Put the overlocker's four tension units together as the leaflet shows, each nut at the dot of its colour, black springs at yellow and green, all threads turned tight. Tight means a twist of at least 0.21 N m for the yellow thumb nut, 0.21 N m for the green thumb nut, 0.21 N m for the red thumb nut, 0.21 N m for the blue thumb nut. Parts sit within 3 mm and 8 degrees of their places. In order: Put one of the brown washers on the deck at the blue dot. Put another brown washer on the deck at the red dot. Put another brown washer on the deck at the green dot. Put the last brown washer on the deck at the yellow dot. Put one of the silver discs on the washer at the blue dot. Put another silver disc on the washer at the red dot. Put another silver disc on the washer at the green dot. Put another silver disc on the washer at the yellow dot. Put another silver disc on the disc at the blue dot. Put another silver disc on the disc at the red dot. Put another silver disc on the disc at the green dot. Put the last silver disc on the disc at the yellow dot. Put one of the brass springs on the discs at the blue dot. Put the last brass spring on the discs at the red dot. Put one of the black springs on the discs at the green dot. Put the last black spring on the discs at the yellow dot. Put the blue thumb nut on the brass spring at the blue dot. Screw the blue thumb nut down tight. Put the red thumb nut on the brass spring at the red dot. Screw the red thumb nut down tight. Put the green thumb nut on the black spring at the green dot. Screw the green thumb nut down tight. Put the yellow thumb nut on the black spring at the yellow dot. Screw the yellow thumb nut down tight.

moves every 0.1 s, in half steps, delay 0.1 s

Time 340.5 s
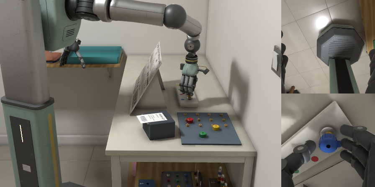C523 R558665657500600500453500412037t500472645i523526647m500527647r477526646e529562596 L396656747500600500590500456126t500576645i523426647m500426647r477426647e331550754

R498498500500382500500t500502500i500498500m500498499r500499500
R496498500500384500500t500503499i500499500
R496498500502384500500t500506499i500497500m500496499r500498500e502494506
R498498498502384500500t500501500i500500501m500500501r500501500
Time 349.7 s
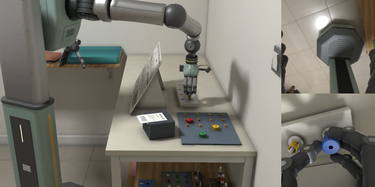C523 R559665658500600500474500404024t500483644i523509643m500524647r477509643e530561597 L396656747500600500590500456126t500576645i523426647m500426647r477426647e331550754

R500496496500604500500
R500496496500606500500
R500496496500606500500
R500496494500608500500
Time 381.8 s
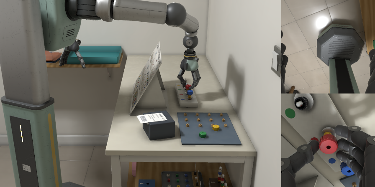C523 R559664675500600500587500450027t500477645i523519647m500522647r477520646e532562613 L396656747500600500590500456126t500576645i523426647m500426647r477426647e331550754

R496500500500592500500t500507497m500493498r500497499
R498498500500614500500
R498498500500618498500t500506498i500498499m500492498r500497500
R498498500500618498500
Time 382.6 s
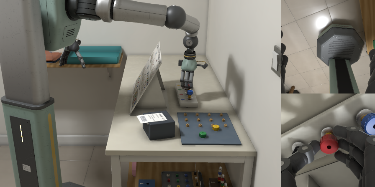C523 R559664675500600499452499412025t500479644i523516645m500522647r477517645e531565612 L396656747500600500590500456126t500576645i523426647m500426647r477426647e331550754

R498496498500616500500
R498496500500620498500
R496496500500618498500
R496496498502618500500
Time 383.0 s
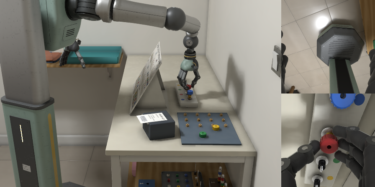C523 R559664675500600499402500481025t500479644i523516645m500522647r477517645e531567612 L396656747500600500590500456126t500576645i523426647m500426647r477426647e331550754

R498496498502618500500
R498496500500616500500
R496496500500618500500
R496496500500618500500e500502506
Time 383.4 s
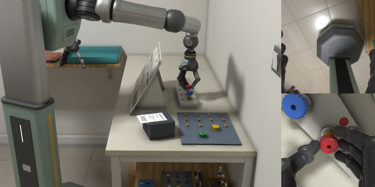C523 R559664675500600500416500555025t500479644i523516645m500522647r477517645e531568611 L396656747500600500590500456126t500576645i523426647m500426647r477426647e331550754

R498496500500620500500
R498496500500620500500
R496496500500620498500
R498496500500618498500
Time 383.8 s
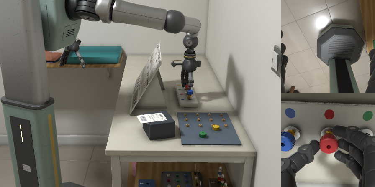C523 R558664674500600500499500600025t500479644i523516645m500522647r477517645e530569611 L396656747500600500590500456126t500576645i523426647m500426647r477426647e331550754

R498496500500620500500
R498496500500618500500t500507498m500492498
R498496500500616500500
R498496500500620500500
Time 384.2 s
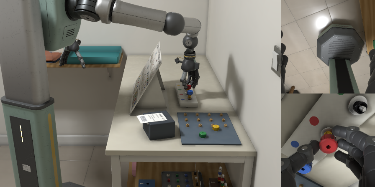C523 R558664675500600500577501564025t500478644i523516645m500521647r477517645e530571611 L396656747500600500590500456126t500576645i523426647m500426647r477426647e331550754

R498496500500614498500m500493498e498502502
R498496500500590498500
R498496500500562500500t500506498m500495498
R498496500500530500500t500502500m500498500
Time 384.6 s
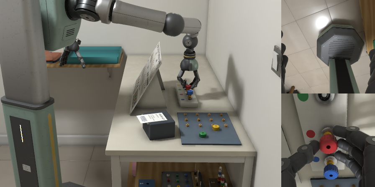C523 R558664675500600500600500495025t500478645i523516645m500521647r477517645e530572611 L396656747500600500590500456126t500576645i523426647m500426647r477426647e331550754

R498496500500502500500t500499500m500501500
R498496500500476500500i500501500r500501500
R500496498500452500500t500499500i500502500m500501500r500502500
R500498498500422500500t500499500m500501500
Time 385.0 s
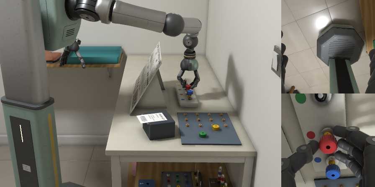C523 R558664675500600500600500499028t500477645i523516645m500522647r477517645e530573611 L396656747500600500590500456126t500576645i523426647m500426647r477426647e331550754

R498498498500398500500t500497500i500504500m500503500r500504500
R498498498500386500500t500495500i500507501m500504500r500507501
R498498498500382500500t500495500i500508501
R496498498500382500500t500497500r500505501
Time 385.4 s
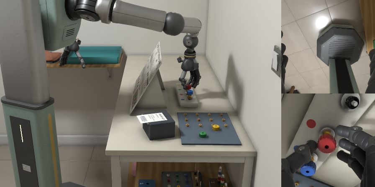C523 R559664675500600500573501568034t500473645i523521646m500525647r477522646e530572611 L396656747500600500590500456126t500576645i523426647m500426647r477426647e331550754

R496496500502384500500t500499500i500504501
R496496498500382500500r500502500e502488504
R496498498500382500500
R498498498500384500500t500501500
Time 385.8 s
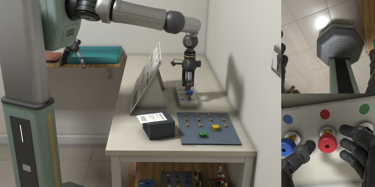C523 R558664675500600500494500600037t500471645i523526647m500526647r477526646e530570611 L396656747500600500590500456126t500576645i523426647m500426647r477426647e331550754

R498498498500386500500
R498498498500382500500
R496498500500384500500
R496496500500380500500
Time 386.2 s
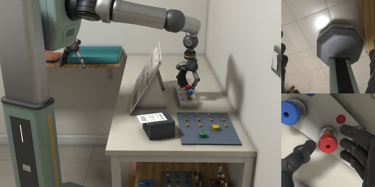C523 R559664675499600500427500569037t500472645i523526647m500526647r477526646e531569611 L396656747500600500590500456126t500576645i523426647m500426647r477426647e331550754

R496498498500382500500
R496498498500384500500e500488504
R498498498502386500500
R498496500502382500500
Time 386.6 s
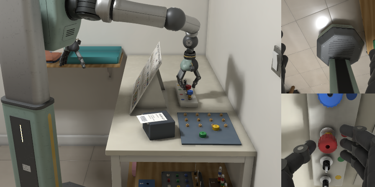C523 R558664675499600500401499488037t500472645i523526647m500526647r477526646e531567612 L396656747500600500590500456126t500576645i523426647m500426647r477426647e331550754

R496498498500382498500
R496498498500382498500
R498498498500382500500
R498498498500384500500
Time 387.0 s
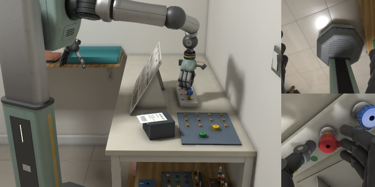C523 R558664675500600500456500410037t500472645i523526647m500526647r477526646e531565611 L396656747500600500590500456126t500576645i523426647m500426647r477426647e331550754

R498496500500386500500t500502500i500499500m500498500r500499501
R498496500500382500500t500503499i500498500m500497499r500499500
R498498500500384500500t500507498i500496499m500496499r500497499e500488508
R498498498500384500500t500501500i500499500m500499500r500499500
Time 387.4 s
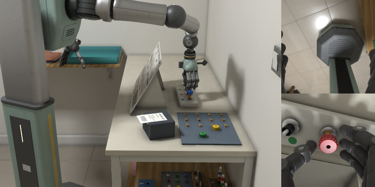C523 R559664675500600500540500408033t500473645i523525647m500525647r477526647e531564612 L396656747500600500590500456126t500576645i523426647m500426647r477426647e331550754

R496496500502390500500t500501500i500498500m500499500r500498500
R496498498502428500500t500503500i500496500m500496500r500496500
R498498498500472500500t500504500i500495500m500495500r500495500
Ri500495500m500495500r500495500
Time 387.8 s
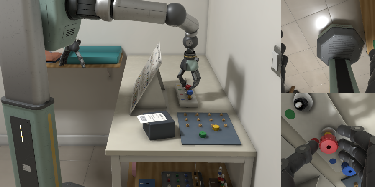C523 R559664675500600500587500451028t500476644i523522646m500522647r477522646e531562612 L396656747500600500590500456126t500576645i523426647m500426647r477426647e331550754

Rt500499500i500501500m500499500r500501500
Rt500502499i500500499m500498499r500500499
Rt500506498i500499499m500496498r500499499
R498498498500508500500t500508497i500497499m500495498r500497499
R496498500500548500500t500507498
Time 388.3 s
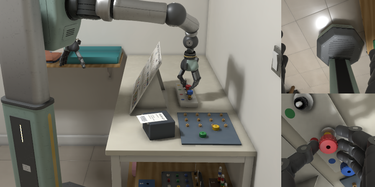C523 R559664675499600500587500450026t500478644i523519646m500521646r477520646e531562613 L396656747500600500590500456126t500576645i523426647m500426647r477426647e331550754

R496498500500592498500i500498500m500495499r500498500
R498498500500612498500i500498500m500494499
R498498500500618500500r500499500
R498498500500618500500m500493498r500499500
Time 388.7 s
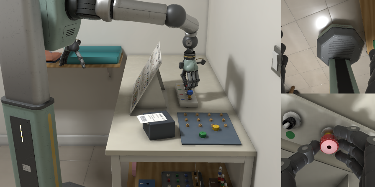C523 R558664675500600500537500407025t500479644i523517646m500522647r477518646e531564612 L396656747500600500590500456126t500576645i523426647m500426647r477426647e331550754

R498498498500618500500t500506499i500499500m500492498
R498496498500618500500r500499500
R498496498500616500500e500502506
R498498498500618500500i500499500m500492498r500499500
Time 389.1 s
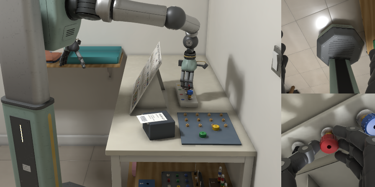C523 R559664675500600500452500412025t500480644i523516645m500522647r477517645e531566612 L396656747500600500590500456126t500576645i523426647m500426647r477426647e331550754

R498498498500616500500
R498498498500620500500
R496496498500618500500
R496496498500616500500
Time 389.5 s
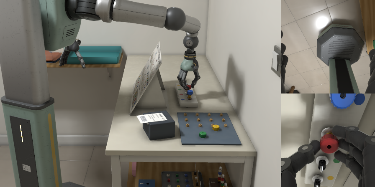C523 R559664675500600500402500482025t500480644i523515645m500522647r477516645e531567612 L396656747500600500590500456126t500576645i523426647m500426647r477426647e331550754

R496498500500616500500
R496498500500620500500
R496496500500616500500
R496496500500620500500e500502506
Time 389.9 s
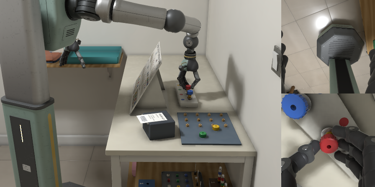C523 R559664674499600500423500564025t500479645i523515645m500522647r477516645e531569611 L396656747500600500590500456126t500576645i523426647m500426647r477426647e331550754

R498498500500618498500
R498496500500618498500t500508498i500499500m500492498r500499500
R496496500500618500500
R498496500502620500500
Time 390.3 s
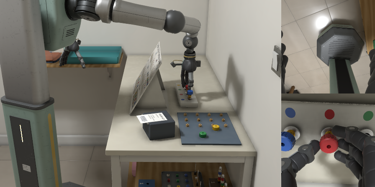C523 R558664674500600500499500600025t500479645i523514645m500522647r477516645e530569611 L396656747500600500590500456126t500576645i523426647m500426647r477426647e331550754

R498496500502620500500
R498496500500616500500
R498496502500618500500
R498496502500618500500
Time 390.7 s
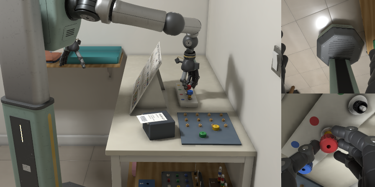C523 R558664675499600500577501564024t500479645i523514645m500521647r477515645e530571610 L396656747500600500590500456126t500576645i523426647m500426647r477426647e331550754

R498496500500614498500
R498496500500592498500e500502506
R498496500500562500500t500506498m500494499
R500496500500532500500t500502499m500498499
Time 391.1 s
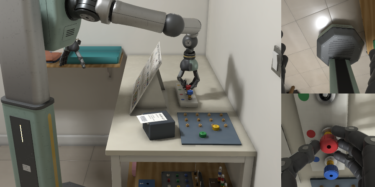C523 R558664675500600500600500495024t500479645i523514645m500522647r477515645e530573611 L396656747500600500590500456126t500576645i523426647m500426647r477426647e331550754

R500498500500504500500t500499500m500500499
R500496500502476500500i500501500m500501500r500501500
R500496500502452500500t500499500i500502500m500501500r500502500
R500498498500422498500t500499500m500501500
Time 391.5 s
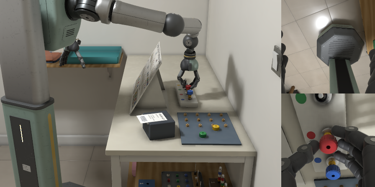C523 R558664675499600500600501499028t500477645i523514645m500523647r477516645e530573611 L396656747500600500590500456126t500576645i523426647m500426647r477426647e331550754

R498498496498396498500t500498500i500504500m500503500r500504500
R498498496498386500500t500494500i500509501m500506500r500508501
R498498498500384500500t500494499i500509501m500504500r500508501
R498498498500384500500i500508501m500502500
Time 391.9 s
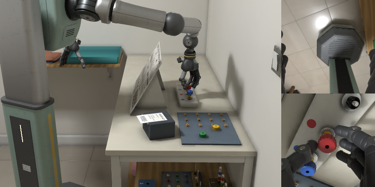C523 R559664675500600500580500560033t500475646i523518646m500525647r477519646e530572611 L396656747500600500590500456126t500576645i523426647m500426647r477426647e331550754

R496498498500384500500t500499499r500504500e502490506
R496498500500382500500t500501500m500499500r500502500
R496496498500382500500
R496498498500382500500
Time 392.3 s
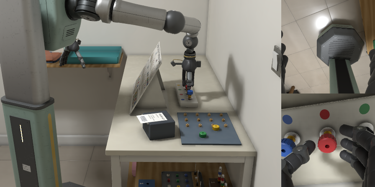C523 R558664675500600500494500600038t500471645i523526646m500527647r477526646e530570611 L396656747500600500590500456126t500576645i523426647m500426647r477426647e331550754

R498498498500384500500
R498498500500384500500
R498496500500382500500
R496498498500384500500
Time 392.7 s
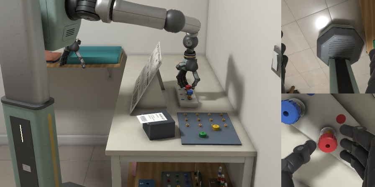C523 R559664675500600500419500559037t500472645i523526647m500527647r477526646e530569611 L396656747500600500590500456126t500576645i523426647m500426647r477426647e331550754

R496498498500384500500e502488508
R496498498500382500500
R498496500502384500500
R498498498500384500500
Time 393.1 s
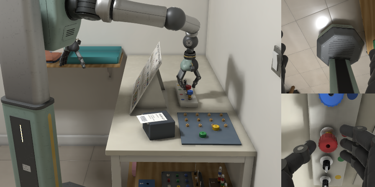C523 R558664675500600500401500487037t500472645i523526647m500527647r477526646e531567612 L396656747500600500590500456126t500576645i523426647m500426647r477426647e331550754

R498498498500384498500
R496498498500382500500
R496496498500382500500
R498498500500382500500
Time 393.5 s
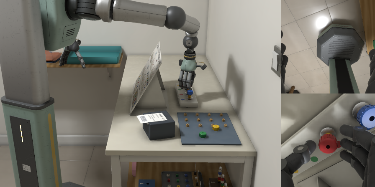C523 R558664675499600500455499411037t500472645i523526647m500527647r477526646e531566612 L396656747500600500590500456126t500576645i523426647m500426647r477426647e331550754

R498498500502382500500t500502500i500499500m500498499r500499500
R498498498502382500500
R498496498500384500500t500506499i500497500m500496499r500498500e500488506
R498496500500384498500t500501500i500499500m500500501r500501500
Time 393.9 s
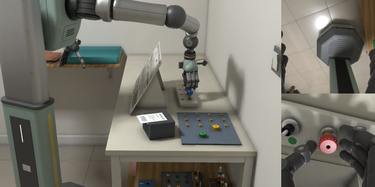C523 R559665675499600500540500408034t500473645i523525646m500525646r477525646e531564612 L396656747500600500590500456126t500576645i523426647m500426647r477426647e331550754

R496496500500390500500t500503499i500498500m500499500r500499500
R496498498500430500500t500500501
R498498498500474500500t500504500i500496500m500496500r500496500
R498498498500494500500i500495500m500495500
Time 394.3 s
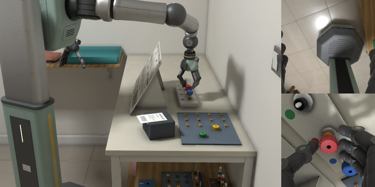C523 R558664675500600500587500450031t500476645i523523646m500524646r477524646e531563612 L396656747500600500590500456126t500576645i523426647m500426647r477426647e331550754

Rt500505500r500496500
Rt500499500i500496500m500501500r500496500
Rt500501500i500501500m500499500r500499500
R498498498500508500500t500503499i500499500m500497499
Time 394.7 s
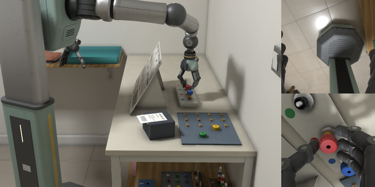C523 R559664675500600500587500451027t500478645i523519646m500522647r477520646e531563613 L396656747500600500590500456126t500576645i523426647m500426647r477426647e331550754

R498498500500548500500t500507498i500498499m500495499r500499500
R496500500500592498500t500509497i500496499m500494498r500498499
R496500500500614498500
R498498500500618500500m500493498r500498499
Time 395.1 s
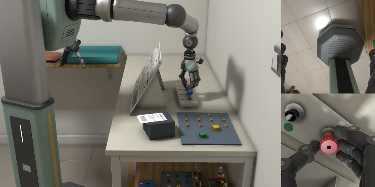C523 R558665675500600500557500418025t500480644i523516646m500522647r477519646e531564612 L396656747500600500590500456126t500576645i523426647m500426647r477426647e331550754

R498498500500620500500
R498498498500618500500e500502506
R498496498500618500500
R498496498500618500500
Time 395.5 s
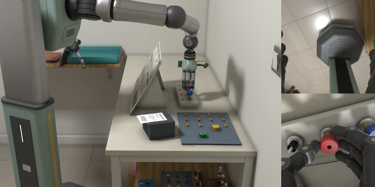C523 R559665675500600500473500404025t500480644i523515646m500522647r477518645e531565612 L396656747500600500590500456126t500576645i523426647m500426647r477426647e331550754

R498498498500618500500
R498496498500618500500
R496496498500620500500
R496496498500618500500
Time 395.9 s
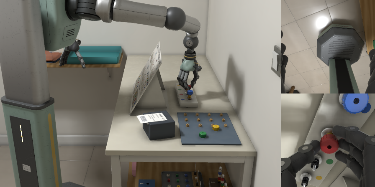C523 R559665675500600500408499460025t500480644i523515646m500522647r477518645e531566612 L396656747500600500590500456126t500576645i523426647m500426647r477426647e331550754

R496496498500616498500
R496496500500618498500
R496496500500618500500
R496496500500618500500
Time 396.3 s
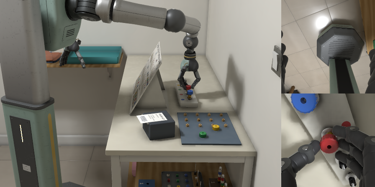C523 R559665674500600500411500545025t500480644i523515646m500522647r477518645e531568611 L396656747500600500590500456126t500576645i523426647m500426647r477426647e331550754

R496496500500618500500e498504504
R496496500502616500500
R498496500502616498500
R498496500500616498500
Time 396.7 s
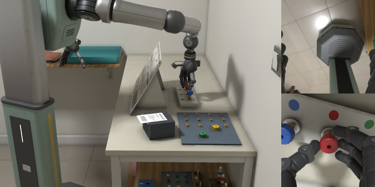C523 R558665674500600500478500597025t500480644i523515646m500522647r477518645e530569611 L396656747500600500590500456126t500576645i523426647m500426647r477426647e331550754

R498496502500620500500
R498496502500618500500i500499500
R498496500500618500500
R498496500500618500500e500500506
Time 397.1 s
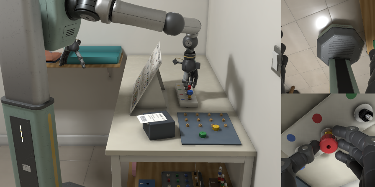C523 R558665675500600500561501579025t500479644i523515646m500522646r477518645e530571611 L396656747500600500590500456126t500576645i523426647m500426647r477426647e331550754

R498496500500618498500
R498496500500614498500
R498496500502590500500
R500496500502562500500t500506498m500495499
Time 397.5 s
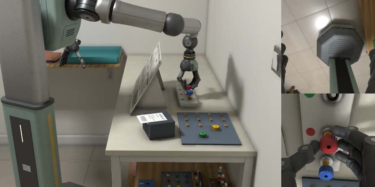C523 R558665675500600500600500507025t500479644i523514646m500522647r477518645e530572611 L396656747500600500590500456126t500576645i523426647m500426647r477426647e331550754

R498496500500532500500t500502500m500498500
R498496500500504500500t500499500m500501500
R500496500500476500500i500501500r500501500
R500496498500452498500t500499500i500502500m500501500r500502500
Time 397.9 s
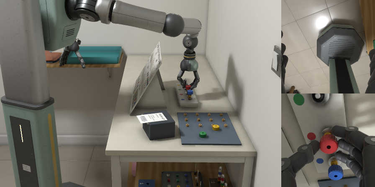C523 R558665675499600500599501490027t500478645i523514646m500523647r477518645e530573611 L396656747500600500590500456126t500576645i523426647m500426647r477426647e331550754

R500498498500422498500m500501500
R498498498500396500500t500498499i500504500m500504500r500504500
R498498496498386500500t500495500i500508501m500505500r500506501
R498498498500384500500i500509501m500503500
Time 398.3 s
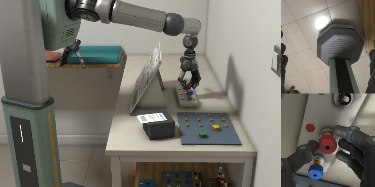C523 R558665675500600500586500551031t500475645i523517646m500524647r477520645e530572611 L396656747500600500590500456126t500576645i523426647m500426647r477426647e331550754

R498498498500384500500t500495500r500504501
R496498498500382500500t500498500i500505500r500503501
R496498498500382500500e502490508
R496496500500382500500t500501500
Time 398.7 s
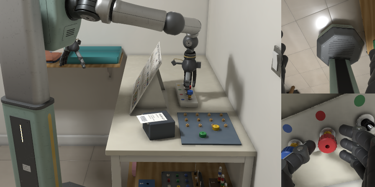C523 R558665675500600500516500599038t500471645i523525646m500527647r477525646e530571611 L396656747500600500590500456126t500576645i523426647m500426647r477426647e331550754

R498496500500384500500
R496498498500384500500
R498498498500384500500
R498498498500384498500
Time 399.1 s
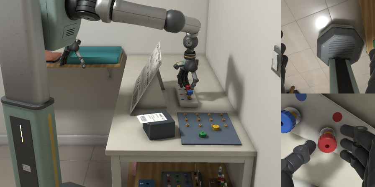C523 R558665675499600500435500576037t500472645i523527646m500527647r477526647e530569611 L396656747500600500590500456126t500576645i523426647m500426647r477426647e331550754

R496498498500382500500
R496498498500384500500
R496498500500384500500e502490510
R498498498500382500500
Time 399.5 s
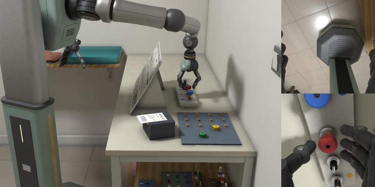C523 R558665675500600500400500499037t500472645i523527646m500527647r477526647e531568611 L396656747500600500590500456126t500576645i523426647m500426647r477426647e331550754

R498496500502382500500
R496498498500382500500
R496498498500382500500
R498496500500382500500
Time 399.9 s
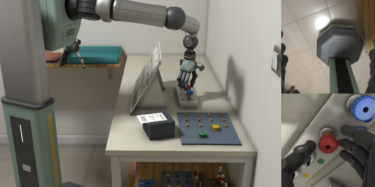C523 R558665675500600500437499422037t500472645i523527646m500527647r477526647e531566612 L396656747500600500590500456126t500576645i523426647m500426647r477426647e331550754

R498498498502382500500
R498498500502382500500t500502500i500499500m500498500r500498500
R498498498500384498500r500499500e502490510
R496496498500382498500t500505499i500498500m500497499r500497499
